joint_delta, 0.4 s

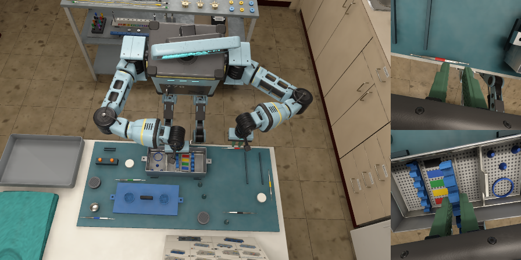R joints 111 19 -90 103 86 -90 81, 445 -26 122, 0 1 -100, 5 -100 -1, 13. L joints 109 62 -79 129 91 -96 66, 390 263 164, 0 -1 -100, -2 -100 1, 21. Torso joints 420. Base. Camera 976 4 1358, -48 4 -88, -2 100 5

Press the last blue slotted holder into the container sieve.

R495492498487495502524487 L500500500500500500500500 B500500500
